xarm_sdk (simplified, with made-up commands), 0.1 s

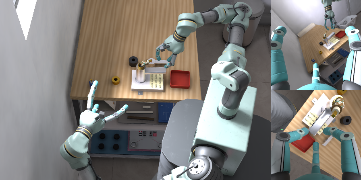R 322 -354 165, 28 20 -94, 48 -88 -5, 42, tips 0 -29 147, 25 14 146, -25 14 147. L 461 41 335, -11 -99 -7, -99 11 -2, 142, tips 0 82 147, 71 -41 147, -71 -41 147. Base. Camera 126 766 1535, 17 -55 -82, -95 -31 1
right.set_servo_cartesian([322.2, -353.6, 165.3, -177.2, -19.8, 27.7])
right.set_gripper_position(251)
right.move_thumb(0.0, -29.3, 146.6)
right.move_index(25.2, 14.4, 146.4)
right.move_middle(-24.8, 14.3, 146.7)
left.set_servo_cartesian([461.2, 40.8, 335.1, -167.7, -85.8, -108.8])
left.set_gripper_position(850)
left.move_thumb(0.0, 82.0, 146.6)
left.move_index(71.1, -41.0, 146.5)
left.move_middle(-71.1, -41.0, 146.5)
base.move(0.0, 0.0, 0.0)

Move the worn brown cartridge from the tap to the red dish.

right.set_servo_cartesian([339.1, -347.0, 172.6, -180.7, -28.8, 35.6])
right.set_gripper_position(252)
right.move_thumb(0.0, -29.4, 146.6)
right.move_index(25.5, 14.8, 147.1)
right.move_middle(-25.0, 14.4, 146.6)
left.set_servo_cartesian([461.2, 40.8, 335.2, -166.8, -85.9, -109.8])
base.move(0.1, 0.0, 0.0)
